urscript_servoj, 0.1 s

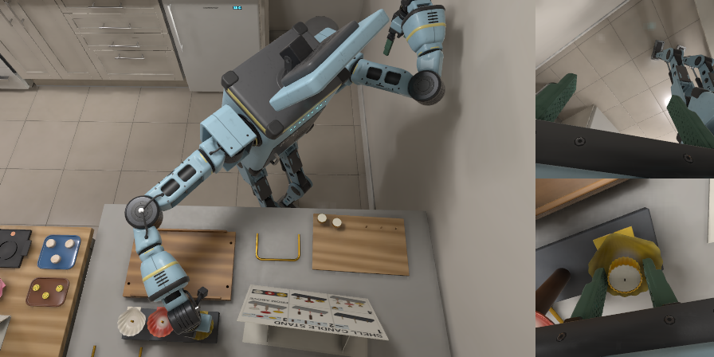R joints 90 94 -87 82 -87 77 -140, 329 -679 97, 0 0 -100, 79 61 1, 43. L joints 118 5 49 130 53 110 34, 130 477 374, -1 0 -100, 0 -100 0, 110. Torso joints 481. Base. Camera 591 -582 1378, -34 30 -89, 69 73 -2
servoj([1.5634, 1.6363, -1.5115, 1.4247, -1.5141, 1.3450, -2.4471]) # right
rq_move(154) # right
servoj([2.0520, 0.0793, 0.8525, 2.2747, 0.9167, 1.9242, 0.5850]) # left
rq_move(0) # left
set_torso([0.481])
set_base([0.000, 0.000, 0.0000])

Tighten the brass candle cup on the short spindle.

servoj([1.5427, 1.6301, -1.4913, 1.4193, -1.5167, 1.3544, -2.8149]) # right
